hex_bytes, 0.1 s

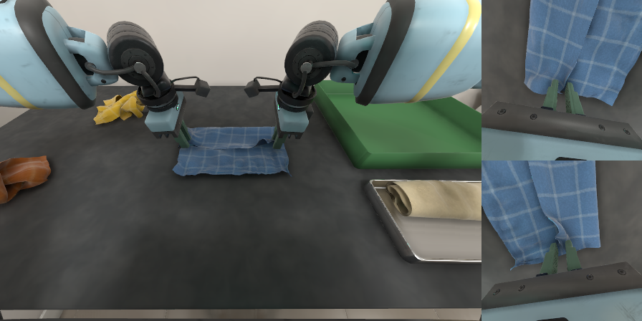R 96 284 318, -7 99 15, 1 -15 99, 16. L -148 284 322, 8 98 16, 1 16 -99, 15. Base. Head 0 49. Camera 312, 0 75 66, 100 0 0

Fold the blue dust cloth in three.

8037BF7FD85A803804DAF7FF8387EE79B8007F8DC5800800800800800
